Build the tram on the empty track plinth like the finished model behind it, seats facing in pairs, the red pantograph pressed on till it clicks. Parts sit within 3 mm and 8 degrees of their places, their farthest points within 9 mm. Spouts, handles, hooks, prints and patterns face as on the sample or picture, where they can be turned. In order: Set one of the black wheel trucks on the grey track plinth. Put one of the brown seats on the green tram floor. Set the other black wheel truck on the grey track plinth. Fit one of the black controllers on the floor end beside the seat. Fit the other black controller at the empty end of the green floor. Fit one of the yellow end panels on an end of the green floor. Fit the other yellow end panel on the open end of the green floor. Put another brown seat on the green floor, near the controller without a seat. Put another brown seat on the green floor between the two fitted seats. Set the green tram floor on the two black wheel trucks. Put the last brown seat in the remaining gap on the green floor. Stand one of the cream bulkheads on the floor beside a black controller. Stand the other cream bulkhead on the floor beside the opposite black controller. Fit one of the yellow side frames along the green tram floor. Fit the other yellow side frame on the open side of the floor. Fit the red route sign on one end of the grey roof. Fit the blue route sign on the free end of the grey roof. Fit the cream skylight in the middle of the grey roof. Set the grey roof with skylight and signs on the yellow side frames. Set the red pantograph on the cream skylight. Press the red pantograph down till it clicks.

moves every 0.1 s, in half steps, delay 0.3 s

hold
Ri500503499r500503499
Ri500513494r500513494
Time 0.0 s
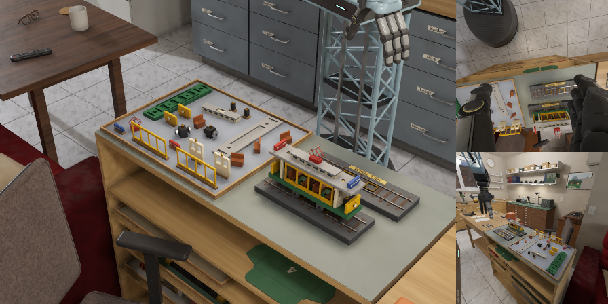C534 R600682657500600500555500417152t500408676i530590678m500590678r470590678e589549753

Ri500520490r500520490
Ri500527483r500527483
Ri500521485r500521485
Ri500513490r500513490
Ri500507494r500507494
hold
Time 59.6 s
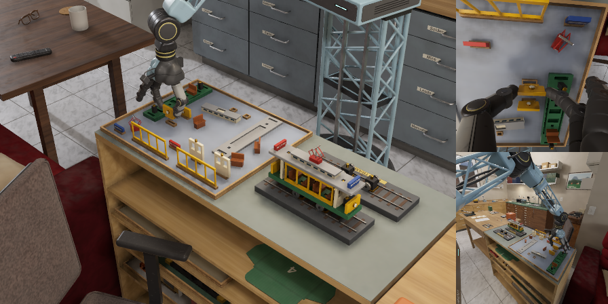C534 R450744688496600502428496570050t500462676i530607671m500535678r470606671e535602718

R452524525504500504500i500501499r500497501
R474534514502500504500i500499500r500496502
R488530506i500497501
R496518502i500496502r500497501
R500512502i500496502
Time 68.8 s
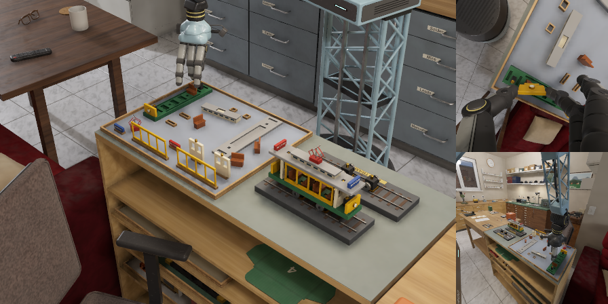C534 R473734726497600492473492404050t500462676i530595676m500535678r470595676e523569772

R510504530498430498500
R510506530498432498500
R510512530498436498500
R510520530498440498500
R510536528498458500500
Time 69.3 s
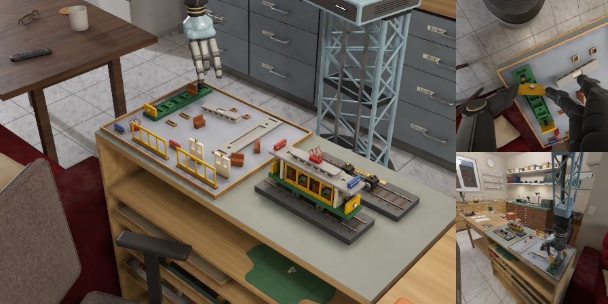C534 R476734735504600491540491409050t500462676i530595676m500535678r470595676e517569787

R508546524498478500500
R506544516500492500500
R502530506
R502518500
R502510500
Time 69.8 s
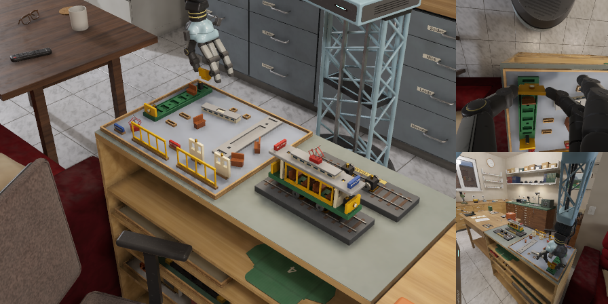C534 R478741741507599492570489430050t500462676i530595676m500535678r470595676e510574796

R500506502
hold
R500500500
hold
hold
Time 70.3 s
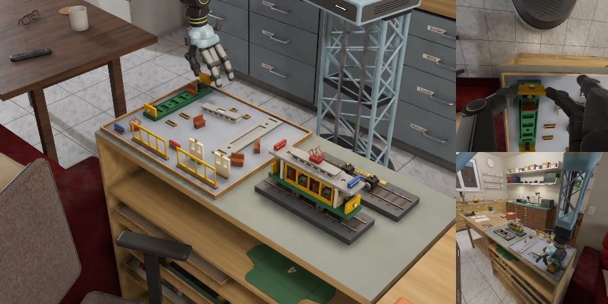C534 R479746742507599493571490430050t500462676i530595676m500535678r470595676e507577795

R496502498500498500500
R494504496
R494506496
R494506498
R496506500
R498506500
R498506500502500502500
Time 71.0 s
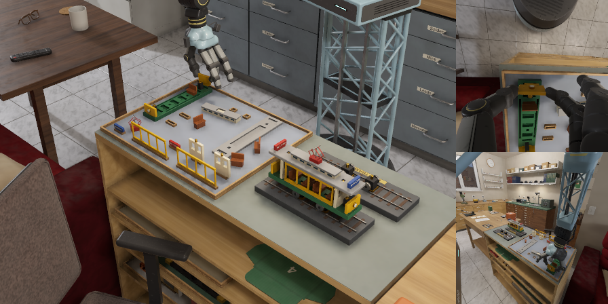C534 R478746742507599493572490431050t500462676i530595676m500535678r470595676e506578794

R496508500
R498508498504500504500
R502510498508500506500
R504512498508500508500e513496452
R506514496508500508500e510498458
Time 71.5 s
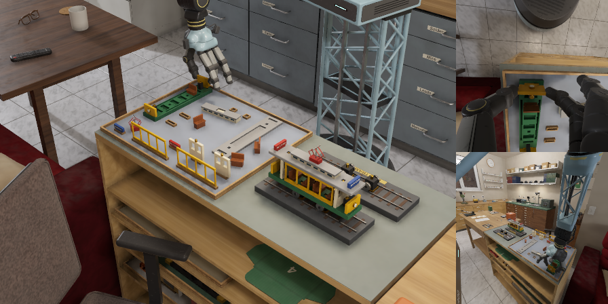C534 R477748741507600494572491431050t500462676i530595676m500535678r470595676e506579793

R504510498506500506500e508500470
hold
hold
hold
Rt500509498m500486497r500499500
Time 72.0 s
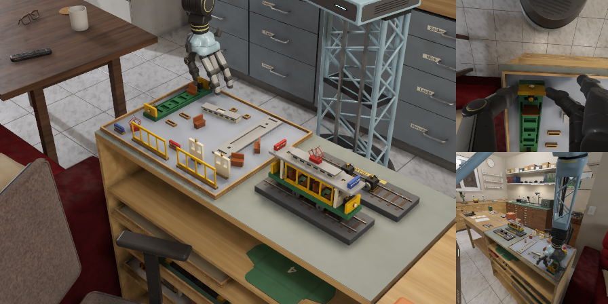C534 R477750741502600499572498431050t500462676i530595676m500535678r470595676e508579784

Rt500501500m500497500r500499500
Rt500499500m500501500r500501500
Rr500501500
R502502500t500499500
Rt500499500m500501500
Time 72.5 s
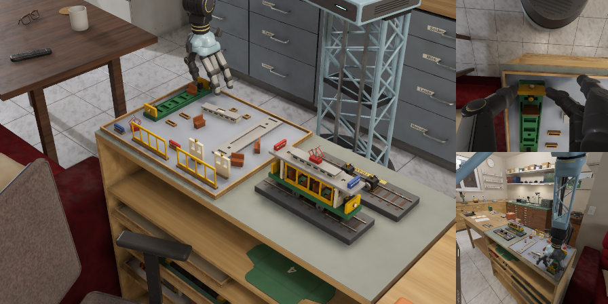C534 R477750741501600500572499430052t500461676i530595676m500536678r470594676e508579783

R502496500t500496500m500504500
R500488500t500493500i500513493m500507500r500513493
R500472500i500520489r500517491
R502456496t500497500i500520488m500503500r500516490
R512444474i500516489r500515489
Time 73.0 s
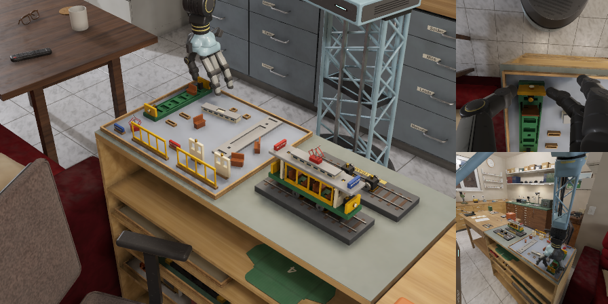C534 R477750741501600500572499431058t500458676i530595676m500539678r470596676e509579783

R525444448500504500500i500511492r500512490
R539460422500512500500i500507494r500509493
R545480406500522500500i500503497r500505496
R549494399498528498500i500502498
R549500399498530498500i500505496
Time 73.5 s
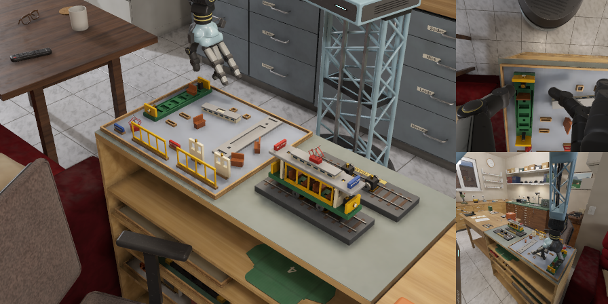C534 R481738734500600500571499429066t500454676i530623659m500544678r470621660e515572784

R549502401498530500500
R549502401500532500500i500502498
R549502399500532500500
R549502401498532500500
R549502401498530500500
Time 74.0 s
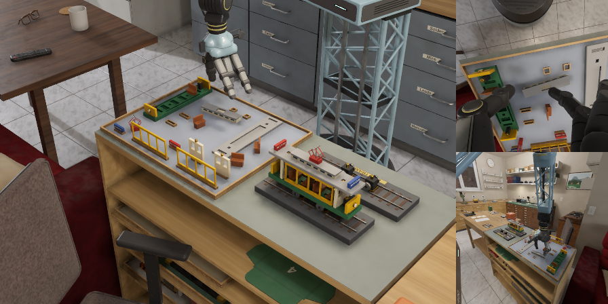C534 R493737708501600498551498414066t500454676i530625657m500544678r470624657e522571767

R549500401498530500500
R549500399498530500500
R549500401498532500500
R549502401498532500500
R547504401498530502500
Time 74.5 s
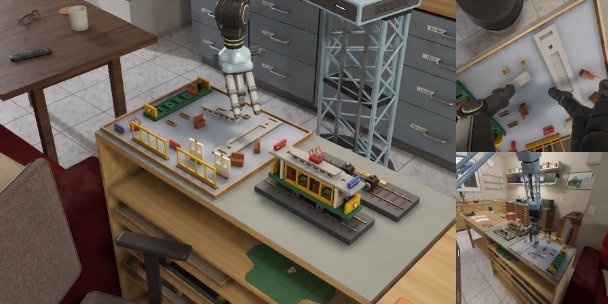C534 R505738682501600498524498403066t500454676i530624657m500544678r470624657e531575748

R547506405498528502500
R545512412498524500500
R535520426498516500500
R525528446
R516526468500502500500
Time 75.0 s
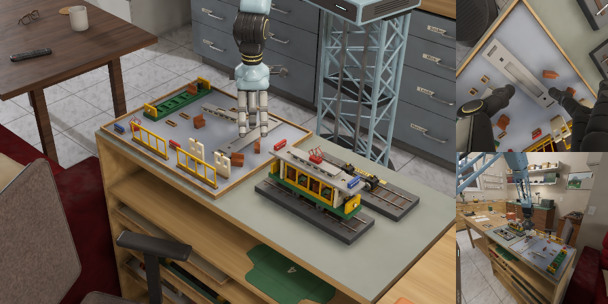C534 R517739657499600497497497400066t500454676i530624657m500544678r470624657e542581731

R510522484
R502514494
R500512500
hold
hold
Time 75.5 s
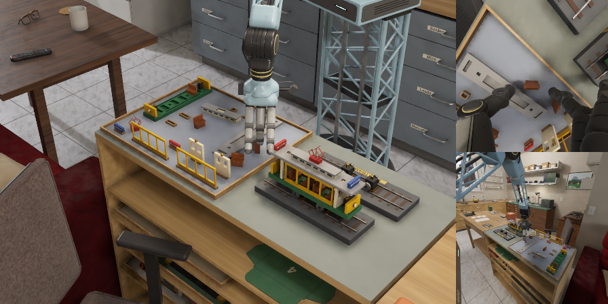C534 R522745646500600497492497400066t500454676i530624657m500544678r470624657e546588721

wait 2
R500500500
R498504500t500504500m500497500
R496512500t500505500m500495500
R496518500498500502500t500505500
R496522500t500505500m500495500
